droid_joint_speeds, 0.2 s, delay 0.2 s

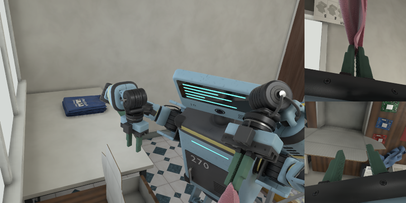R joints 138 52 -82 119 121 -106 73, 353 -223 1204, 0 1 -100, 0 100 1, 42. L joints 146 39 -72 93 83 -106 36, 506 237 1416, 69 5 -72, 14 97 21, 5. Torso joints 460. Base. Camera 928 371 1769, -68 -61 -40, -68 73 6

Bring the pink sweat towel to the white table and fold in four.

[0.00, 0.00, 0.00, 0.00, 0.00, 0.00, 0.00, 0.62, 0.00, -0.09, 0.06, 0.00, 0.14, -0.03, -0.54, 0.94, 0.000, 0.000, 0.000, 0.00]
